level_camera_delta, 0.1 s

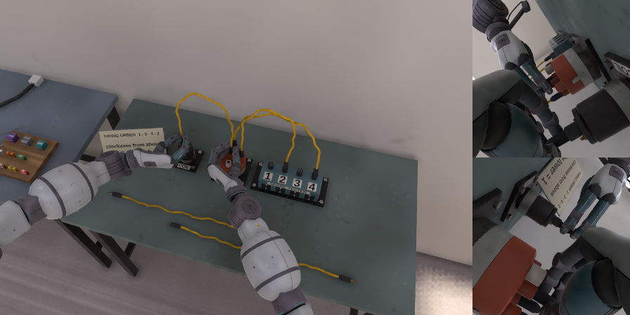R -36 1002 712, 30 -3 95, -95 -1 30, 7, tips 21 44 153, 36 73 155, 12 70 155. L -214 1008 765, 55 -2 83, -83 1 55, 6, tips 19 -47 152, 34 -76 155, 6 -71 154. Camera 1149, -1 83 56, 100 2 0

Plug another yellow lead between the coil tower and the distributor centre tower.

R510518506496491499493t505539482i494479491m494478489 L499515508498507502494t507464483i497522492m501518491
